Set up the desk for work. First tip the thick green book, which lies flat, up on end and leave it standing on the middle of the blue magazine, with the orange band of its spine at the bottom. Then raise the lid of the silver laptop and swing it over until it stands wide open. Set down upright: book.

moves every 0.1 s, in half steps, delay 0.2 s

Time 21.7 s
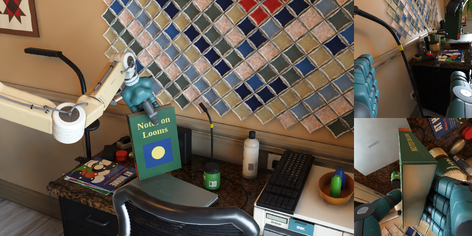C522 R469648623531590532451487586037t500464679i543527683m514527683r486527683l457527683e413617532 L268680734600508504502521402156t500597680i543407683m514407683r486407683l457407683e192649652

R461490520498464495500t500519495i500491497m500491497r500491497l500491497
R463490519498464495500
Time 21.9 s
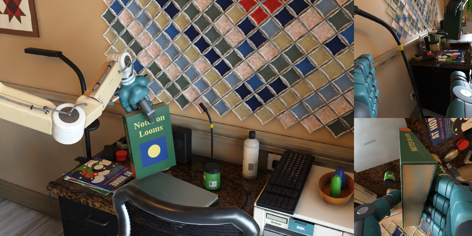C522 R465648625529590534443488581037t500464679i543527683m514527683r486527683l457527683e413618532 L268680734600508504502521402156t500597680i543407683m514407683r486407683l457407683e192649652

R460490522499466497500
R457494525501470498500
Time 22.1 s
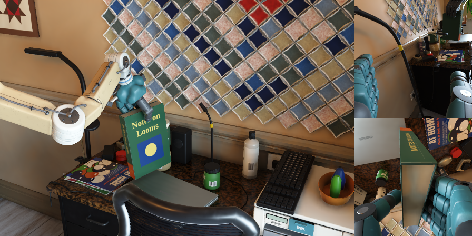C522 R461649627525590536432490573037t500464679i543527683m514527683r486527683l457527683e412619532 L268680734600508504502521402156t500597680i543407683m514407683r486407683l457407683e192649652

R446502529501478498500
R434512532501486498500
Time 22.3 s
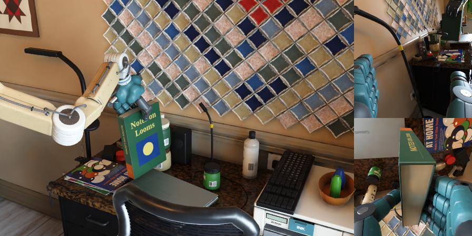C522 R456649631520590539421491561037t500464680i543527683m514527683r486527683l457527683e412620534 L268680734600508504502521402156t500597680i543407683m514407683r486407683l457407683e192649652

R422520538500492500500
R414528543498496499500
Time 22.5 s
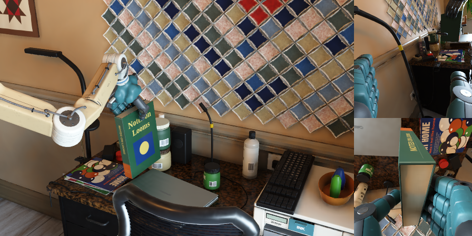C522 R451651634517590541417491555037t500464680i543527683m514527683r486527683l457527683e410625537 L268680734600508504502521402156t500597680i543407683m514407683r486407683l457407683e192649652

R412526547497498501500
R411522549497500503500
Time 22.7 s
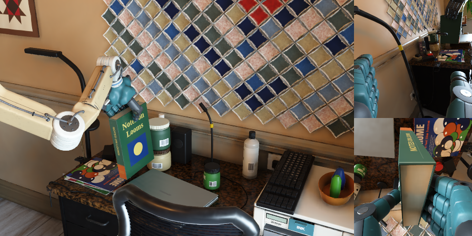C522 R444654638516590541416491553037t500464680i543527683m514527683r486527683l457527683e408628539 L268680734600508504502521402156t500597680i543407683m514407683r486407683l457407683e192649652

R410512548497500503500
R408504547497500503500
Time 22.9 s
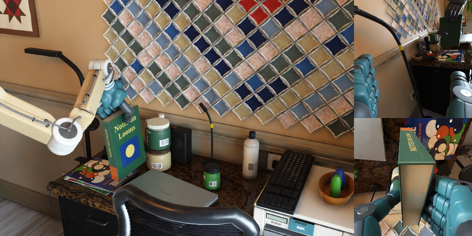C522 R433659644515591539415491553037t500464680i543527683m514527683r486527683l457527683e401639550 L268680734600508504502521402156t500597680i543407683m514407683r486407683l457407683e192649652

R419496541497500503500
R433492534
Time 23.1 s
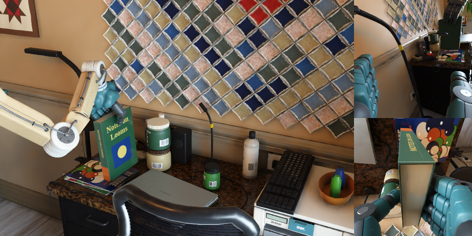C522 R426661649514591538416491553037t500464680i543527683m514527683r486527683l457527683e397642554 L268680734600508504502521402156t500597680i543407683m514407683r486407683l457407683e192649652

R454492521
R472490510
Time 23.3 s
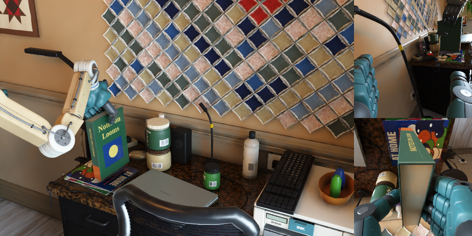C522 R417662654513592537416491553037t500464680i543527683m514527683r486527683l457527683e391646562 L268680734600508504502521402156t500597680i543407683m514407683r486407683l457407683e192649652

R487490501
hold
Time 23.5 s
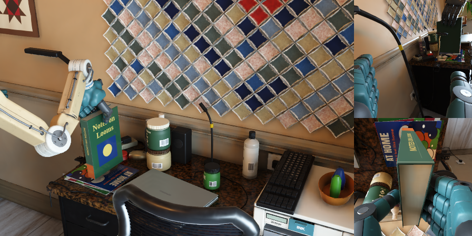C522 R411663657513592537416491553037t500464680i543527683m514527683r486527683l457527683e387649567 L267680734600507504502521402156t500597680i543407683m514407683r486407683l457407683e192649652

hold
hold
